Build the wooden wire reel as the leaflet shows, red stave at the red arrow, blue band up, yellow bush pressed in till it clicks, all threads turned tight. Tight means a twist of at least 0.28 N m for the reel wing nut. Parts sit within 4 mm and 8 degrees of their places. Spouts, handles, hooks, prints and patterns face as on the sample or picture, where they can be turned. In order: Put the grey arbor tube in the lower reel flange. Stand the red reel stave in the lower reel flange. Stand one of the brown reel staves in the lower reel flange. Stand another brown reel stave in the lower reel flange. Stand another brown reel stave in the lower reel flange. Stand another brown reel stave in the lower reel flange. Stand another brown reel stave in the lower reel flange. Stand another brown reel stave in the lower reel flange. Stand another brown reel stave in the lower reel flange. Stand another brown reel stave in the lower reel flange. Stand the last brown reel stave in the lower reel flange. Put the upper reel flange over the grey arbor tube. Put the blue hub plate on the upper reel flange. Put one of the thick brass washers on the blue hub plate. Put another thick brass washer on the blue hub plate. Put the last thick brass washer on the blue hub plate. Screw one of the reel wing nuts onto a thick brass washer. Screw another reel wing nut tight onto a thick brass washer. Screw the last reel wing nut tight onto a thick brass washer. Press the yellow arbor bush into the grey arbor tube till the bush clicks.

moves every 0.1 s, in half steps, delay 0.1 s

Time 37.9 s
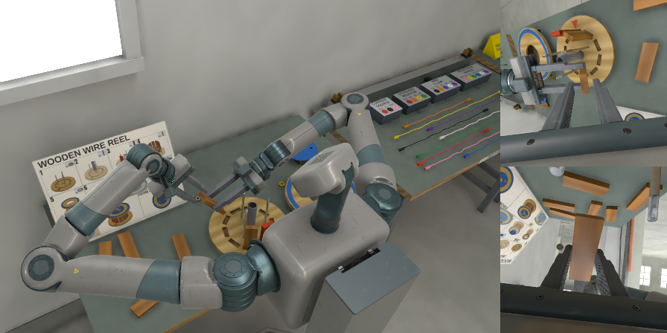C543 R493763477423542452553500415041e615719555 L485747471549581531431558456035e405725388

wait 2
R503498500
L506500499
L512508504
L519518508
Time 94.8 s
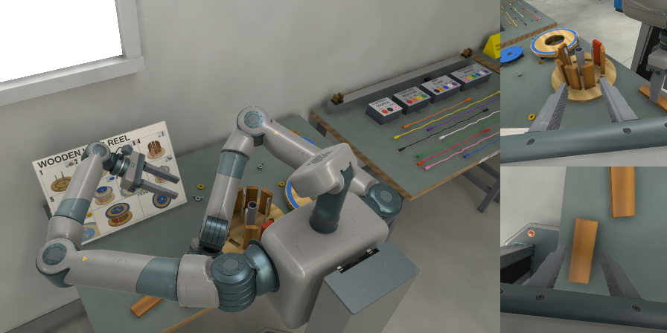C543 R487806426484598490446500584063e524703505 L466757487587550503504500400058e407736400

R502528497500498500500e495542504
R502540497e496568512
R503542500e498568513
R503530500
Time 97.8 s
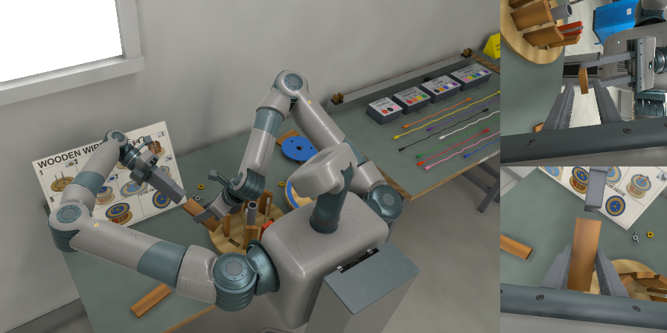C543 R485763466449582526546500589041e549681523 L471755474581542458537409480035e410722417

R503498500502500501500
hold
hold
hold
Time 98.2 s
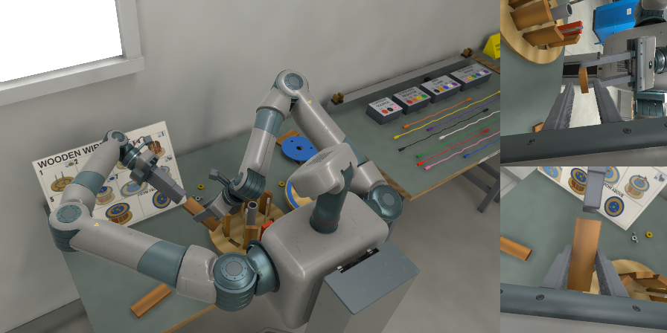C543 R485763467449581527547500588041e549681523 L471755474581542458537409480035e410722418

hold
L512502494498500499500
L521508488497502498500
L534516480
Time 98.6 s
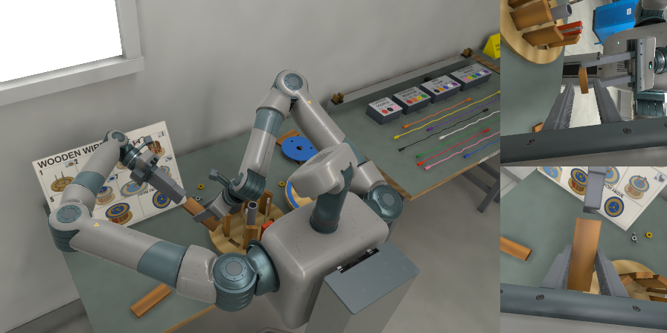C543 R485763467449581527547500589041e549681523 L472755474581541458537409480035e410722417

L542520476
L542518476
L536514481
L524508487
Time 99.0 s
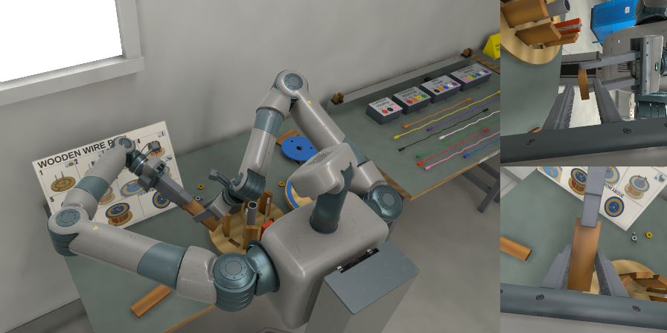C543 R485763467449581527547500589041e549681523 L477759471581540457536408481035e410725416

hold
hold
L506498499500500500465
hold
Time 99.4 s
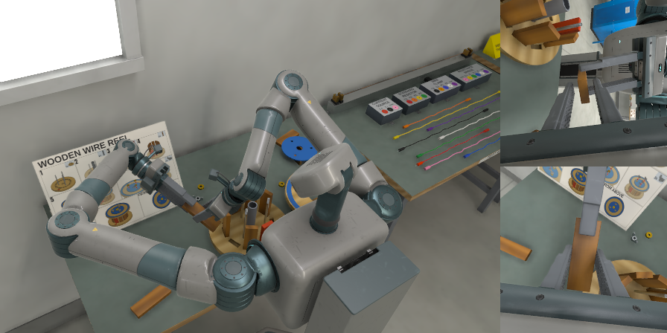C543 R485763467449581527547500589041e549681523 L479759470581540457536408481035e409726415

L503498500
L503498500
R503498500
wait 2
R503498500500500500517
hold
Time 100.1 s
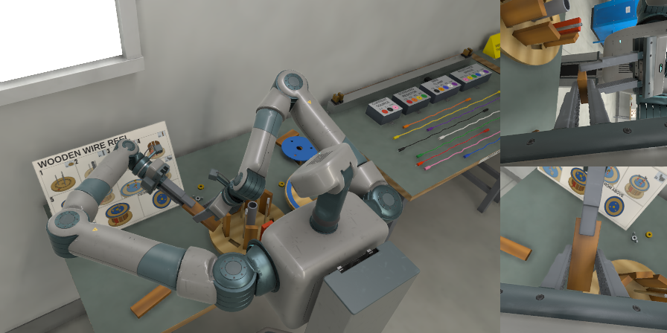C543 R485763467449582527547500588041e549681523 L479760470581541457536409481014e409725415

hold
hold
R507492497
R513484495
R527468497
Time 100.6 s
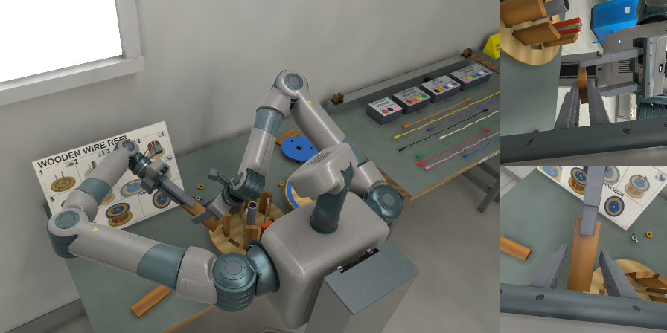C543 R485763467449582527547500588058e549681523 L479760470581540457535408481014e409726415

R541450507
R553446540
R556460587
R558480625e648514593 L498496503
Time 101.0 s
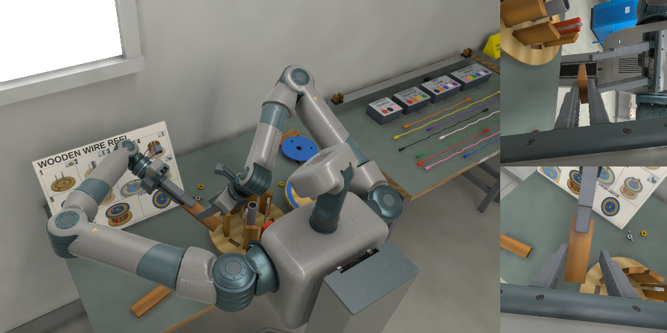C543 R490757468449582527547500589058e555677525 L479760469581540457535408481014e409726415

R562494647e669530598 L487490511
R566498652e680538589 L490482510503498507500
R573498650e688544577 L510472503507498517500
R582496644e694548562 L550468489514496532500
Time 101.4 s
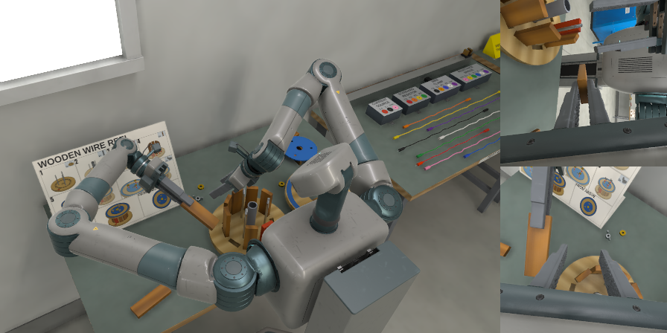C543 R499755490449582526546500589058e580680540 L478759471581541457536409481014e410725416

R591496641e700548544 L597468474519496546500e503416495
R600498635e701550528 L634472467522494555500e512400511
R607498633e701552511 L652476469524494559500e526386536
R613498624e700554495 L660478479526494560500e547372568
